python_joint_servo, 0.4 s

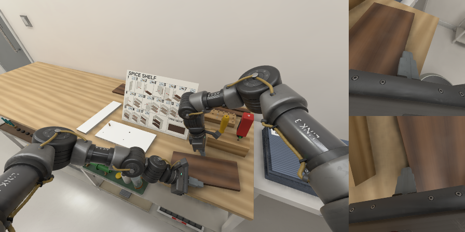R joints 93 6 -126 78 -74 17 88, 519 -187 19, -21 -25 -95, -94 33 12, 0. L joints 71 12 -116 101 -7 -3 -120, 378 -137 19, -13 -84 -52, -98 19 -6, 0. Torso joints 782. Base. Head -6 42. Camera 134 -8 625, 74 -8 -67, -10 -99 0
right.servo_j([1.631, 0.106, -2.202, 1.354, -1.288, 0.304, 1.533])
right.gripper.move(0.000)
left.servo_j([1.242, 0.211, -2.017, 1.757, -0.128, -0.050, -2.097])
left.gripper.move(0.000)
torso.move(0.782)
base.move(0.000, 0.000, 0.000)
head.move(-0.102, 0.732)

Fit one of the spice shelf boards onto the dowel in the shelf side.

right.servo_j([1.634, 0.109, -2.196, 1.363, -1.294, 0.320, 1.534])
left.servo_j([1.254, 0.208, -2.014, 1.756, -0.134, -0.065, -2.090])
base.move(0.000, 0.000, -0.001)
